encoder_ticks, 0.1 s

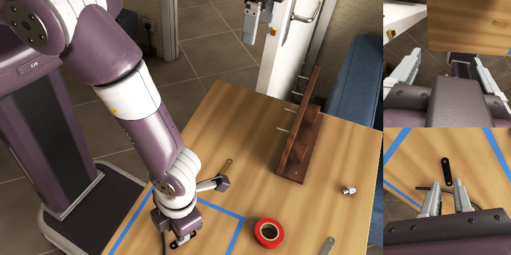R joints -6 61 18 76 1 24 120, 502 -142 52, -1 1 -100, 91 -41 -1, 25. L joints 15 25 17 99 0 40 -15, 446 293 270, 0 0 -100, 0 -100 0, 94. Torso joints 837. Base. Camera 674 -374 702, -34 56 -75, 85 53 1
1981,2748,2256,2916,2057,2323,3408,25,2219,2330,2237,3171,2049,2501,1876,94,837,0,0,2048

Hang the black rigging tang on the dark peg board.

1982,2798,2255,2877,2058,2310,3407,25,2219,2330,2237,3171,2049,2501,1876,94,837,0,0,2048
